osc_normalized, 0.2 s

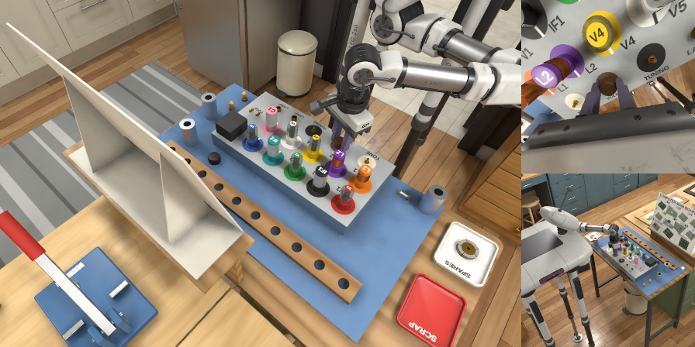R 567 73 940, 0 -1 -100, -35 -94 0, 28. Base. Camera 1123 299 1572, -45 -39 -80, -66 75 0

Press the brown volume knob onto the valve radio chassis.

[-0.001, -0.002, -0.033, 0.014, -0.003, -0.001, 1.00, 0.000, 0.000, 0.000]
